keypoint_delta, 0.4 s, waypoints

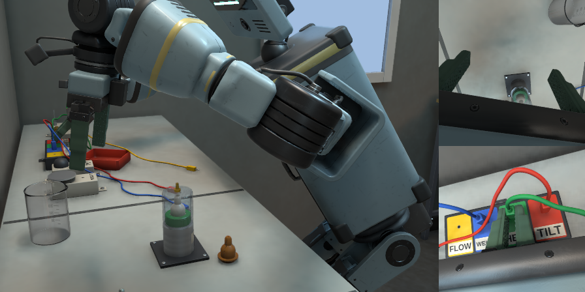R -480 346 1247, -66 71 -25, -35 0 94, 10. L -198 197 640, -17 99 -1, -2 1 100, 110. Base. Camera 1273, 0 29 96, 100 -1 0

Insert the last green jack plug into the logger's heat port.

R498509499500504511507504491 L499501500 B500500500
